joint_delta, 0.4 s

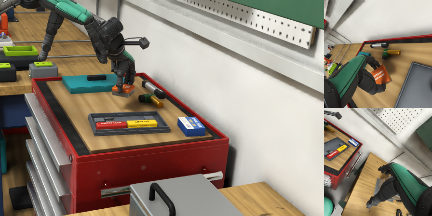R joints 130 78 -69 127 101 -105 51, 328 -260 317, 0 0 -100, 100 0 0, 96, tips 15 -12 123, 21 106 124, 4 106 125, -13 107 122, -28 104 102. L joints 126 33 -121 98 80 -90 115, 542 197 95, -1 1 -100, -55 -83 0, 53, tips 15 -12 124, 24 -80 125, 6 -81 125, -10 -42 56, -22 -41 51. Torso joints 285. Base. Camera 223 -1207 570, 29 89 -35, 96 -28 8

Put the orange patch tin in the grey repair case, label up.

Rt500500500 L541558508660447604375485t501485498i500507499m500508498r499499499l501501501 B500500500
